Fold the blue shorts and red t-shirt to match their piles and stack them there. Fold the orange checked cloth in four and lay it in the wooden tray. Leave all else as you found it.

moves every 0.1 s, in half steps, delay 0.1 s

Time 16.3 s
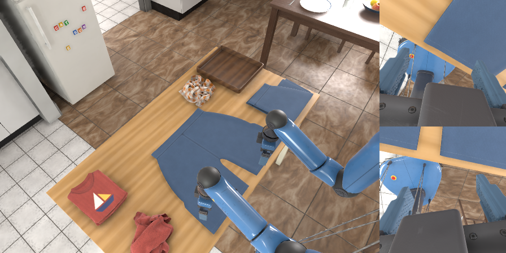C553 R574758400499600500527500596094e632725350 L512761344500600500527500596094e566707286

hold
B501497497
B504489491
B508478483
B512467474
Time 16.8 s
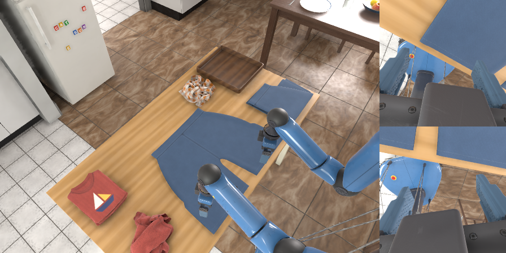C553 R576757403499600501529499596094e632725352 L513761349500600501529499596094e566707289

B515458466
B517450461
B518445456
B519442453
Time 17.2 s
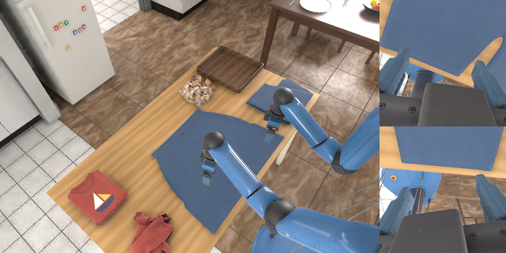C553 R588758432500600501539500592094e638725371 L519762385500600500540500592094e565707315

B519440452
B519441453
L502498498 B518444454
B517449458
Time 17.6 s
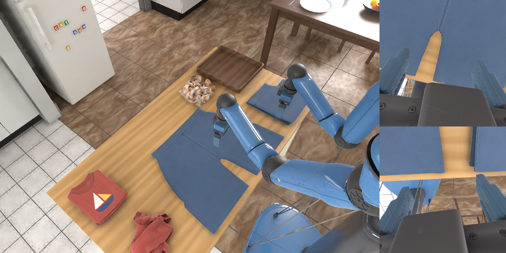C553 R609758465500600500553500585094e649725399 L534761429500600500553500585094e569707353

B515456464
B513464471
B509474479
B506485487
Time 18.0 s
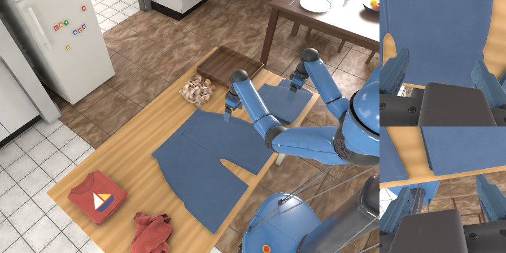C553 R627758488499600500561500579094e660725418 L549762460500600499561501579094e576707382

hold
hold
hold
hold
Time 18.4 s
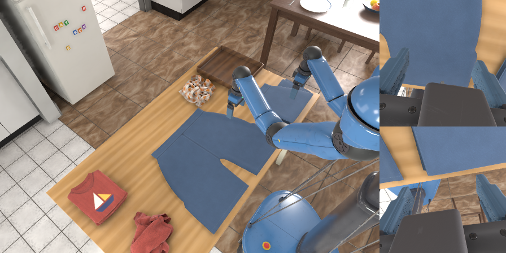C553 R629758489500600501562500578094e663725421 L550761462500600500562500578094e578707387

hold
hold
hold
hold
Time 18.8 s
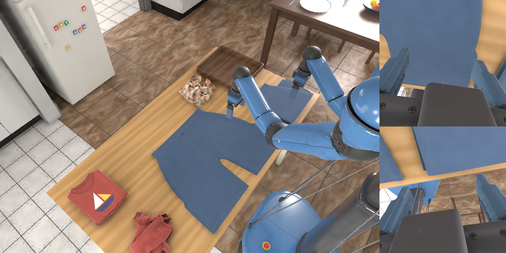C553 R629758490500600500562500578094e663725421 L550761463500600500562500578094e577707387

hold
hold
B500503499
B500509495
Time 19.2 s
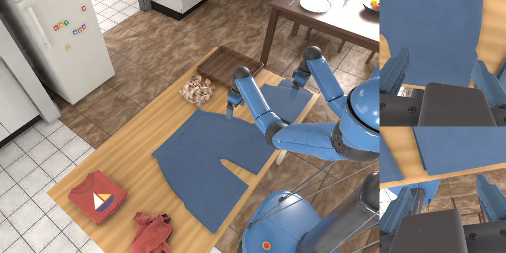C553 R629758489500600501562500578094e663725421 L550761462500600500562500578094e577707387

B501518491
B501527488
B501535485
B502542481
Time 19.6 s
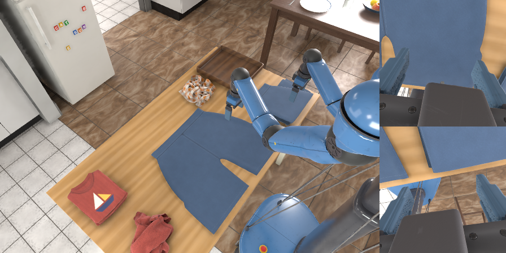C553 R628758484499600500565500576094e659725415 L548762459500600500565501576094e573707383

B502547478
B502553476
B503557474
B503560472
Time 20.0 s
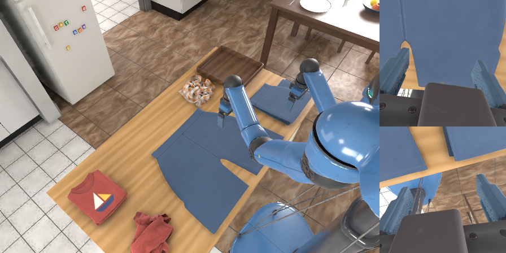C553 R620758467500600501570500572094e649725398 L539761448500600500570500571094e561707372

B503562472
B503563472
B504562471
B503560472
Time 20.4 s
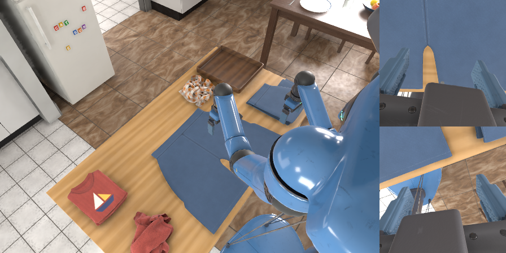C553 R610758448500600501576500565094e633725378 L528761437500600500576500565094e543707359

B503558474
B502554475
B502549477
B502543480
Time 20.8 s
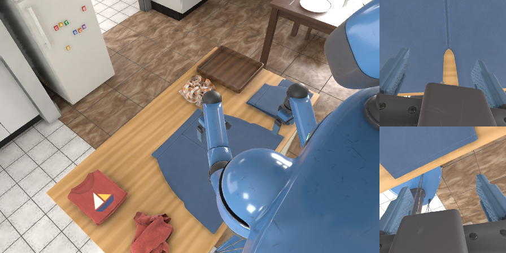C553 R600758432500600501581500559094e616725359 L517761427500600500581500558094e525707349

B502536484
B501528487
B500520491
B500512494
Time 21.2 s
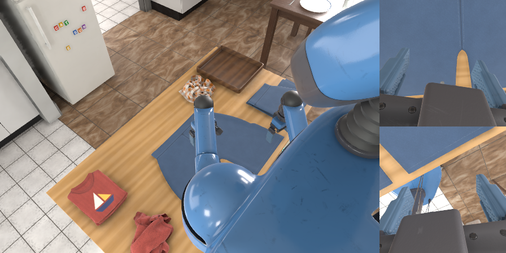C553 R593757423500600501584499555094e605725348 L510761422500600500584500555094e513707343

hold
hold
hold
hold
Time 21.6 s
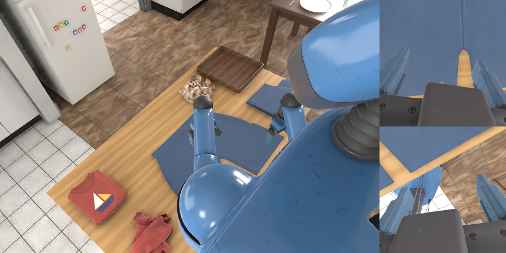C553 R593758422500600501584500554094e603725346 L510761422500600500584500554094e511707342

hold
hold
R486502488500498500500 L480502499500500500497
R471506476500496500493 L459504502500498500490
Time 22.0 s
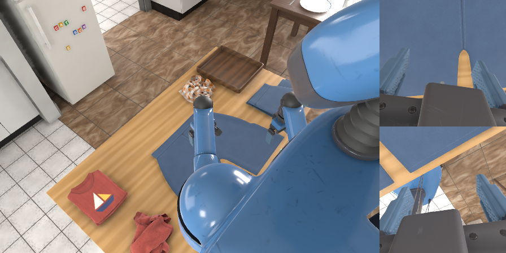C553 R592758422500600501584500554094e603725347 L509761421500600500584500554094e511707342

R457512462500494500500 L439508503500496500500
R446514452500494500488 L423510503500496500484
R441514445500492500500 L417508504500496500500
R439514445500492500484 L421508503502496500492
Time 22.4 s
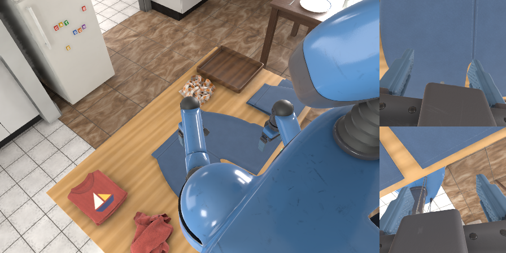C553 R582761413500600501581499558092e605724340 L494763422500600500583500556078e506705343

R439514445500494500500 L429510502
R441512445500494502496 L435508503500498500495
R443512443498494502500 L441506504
R443510443498494502496 L449508503500498502496
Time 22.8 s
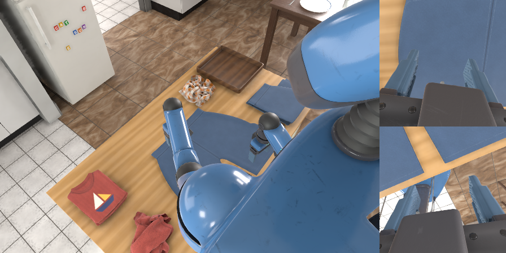C553 R568764400501600501578499562074e609724335 L478766423501600500582500558068e498702345

R446510442500494502500 L457506502
R446508440500494502496 L465504501500498500497
R446506440 L472504498
R446506440498496500497 L478504499502500500497
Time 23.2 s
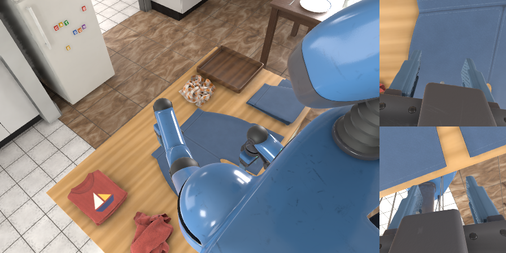C553 R556766387500600501575499566066e615723335 L469767424500600500581500559061e493699348

R446506440500494500500 L480504499
R446506438500496502497 L482504499
R448506438498496502500 L484504500
R448506438498496502496 L484502500500500500495
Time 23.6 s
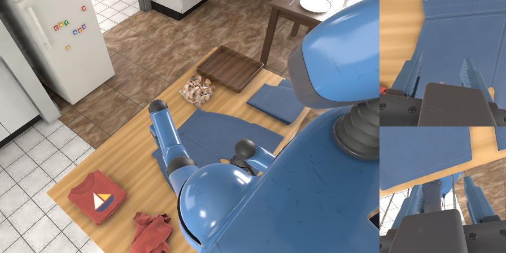C553 R544767373501600501573499568060e616724339 L465768423500600501581499559058e491698348

R446506438 L484504500
R446504438500496502500 L486504500
R446504438 L488502500
R446504438498498500495 L490500499500500500497
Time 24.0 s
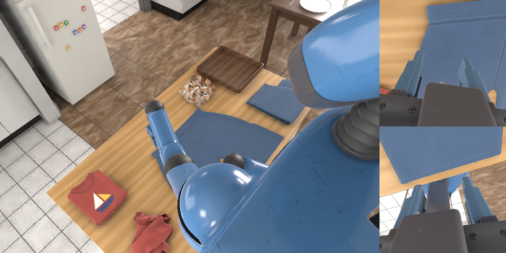C553 R533769359500600501571499571056e611724344 L462769423500600500581499559053e489696349

R446502438498498500500 L494500499
R448500438 L496502499
R459500450498498502500
R471500465
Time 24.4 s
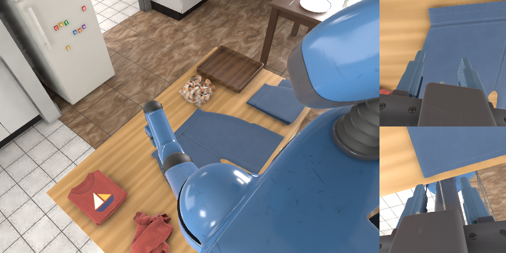C553 R521769346500600501570499572051e601725346 L460769423501600500581499559050e488695350

R484500482
R495498493500500500500
hold
hold
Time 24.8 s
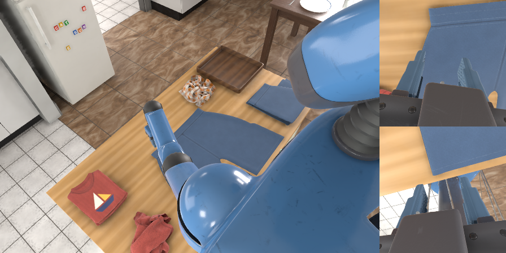C553 R518769342500600500570499572051e597724345 L460769423500600500581499559050e488695350

hold
hold
R500504500 L498504500
R500514500e502514500 L500514500e500514500
R502528500e500530500 L500526500e502532498
